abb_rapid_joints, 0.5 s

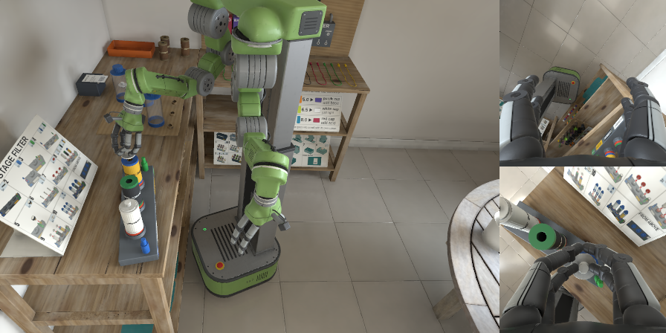R joints -32 -32 83 68 35 -116 136, 473 31 222, 38 17 -91, 40 -92 0, 0, tips 18 -6 146, 18 7 146, -18 16 146, -18 -14 146. L joints 72 -43 96 65 105 165 -136, 180 511 222, 0 0 -100, 98 20 0, 126, tips 18 74 147, 18 -74 147, -18 -74 147, -18 74 147. Torso joints 830. Base. Camera 474 953 965, -35 -64 -68, -91 41 8
T_ROB_R: MoveAbsJ [-31.9,-31.9,82.7,68.0,35.2,-115.8,135.9], vmax, fine, tool0;
T_ROB_R: g_MoveTo 0.0;
T_ROB_R: Set_thumb [18.5,-5.8,146.0];
T_ROB_R: Set_index [18.4,7.3,146.0];
T_ROB_R: Set_middle [-18.4,16.3,146.2];
T_ROB_R: Set_ring [-18.4,-14.0,146.5];
T_ROB_L: MoveAbsJ [72.5,-42.9,96.3,64.8,104.8,165.0,-136.4], vmax, fine, tool0;
T_ROB_L: g_MoveTo 126.1;
T_ROB_L: Set_thumb [18.4,74.0,146.6];
T_ROB_L: Set_index [18.4,-74.1,146.5];
T_ROB_L: Set_middle [-18.4,-74.1,146.5];
T_ROB_L: Set_ring [-18.4,74.1,146.5];
Set_torso [829.7];
Set_base [0.0,0.0,0.0];

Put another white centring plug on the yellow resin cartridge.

T_ROB_R: MoveAbsJ [-31.9,-32.0,82.3,68.2,34.9,-115.2,135.6], vmax, fine, tool0;
T_ROB_R: Set_thumb [18.5,-3.0,144.4];
T_ROB_R: Set_index [18.4,3.7,144.0];
T_ROB_R: Set_middle [-18.4,11.2,144.3];
T_ROB_R: Set_ring [-18.4,-8.8,144.6];
Set_base [0.0,-0.2,0.0];
